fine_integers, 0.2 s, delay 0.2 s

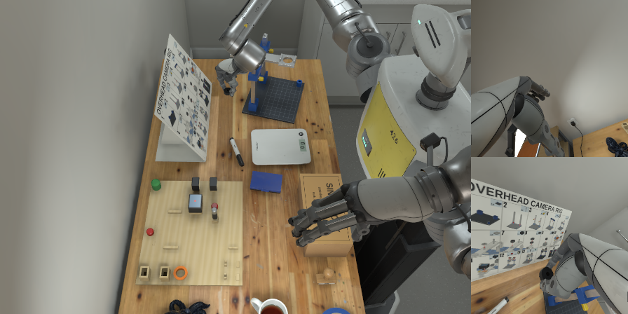R 442 -471 239, -3 1 -100, 51 -86 -3, 13, tips 15 28 134, 17 65 135, 7 48 68, -11 46 60. L 384 287 659, 49 3 -87, -87 -1 -49, 104, tips 9 10 133, 25 -112 135, 6 -113 135, -11 -113 131. Base. Camera 571 541 1229, -9 -58 -81, -99 16 0
44183,-47051,23903,-30120,-8195,369,1279,1481,2768,13407,1678,6496,13527,686,4838,6792,-1084,4625,6004,38411,28700,65893,-19435,19044,-4747,10370,876,995,13308,2488,-11245,13485,649,-11259,13530,-1132,-11319,13131,0,0,0

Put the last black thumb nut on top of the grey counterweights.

41269,-56815,26118,-30117,-8188,381,0,1781,5969,12306,2278,3513,12149,679,4787,6827,-1081,4603,6039,38400,28724,65889,-19436,19031,-4738,10370,876,995,13308,2488,-11245,13485,649,-11259,13531,-1132,-11319,13131,0,1,-1
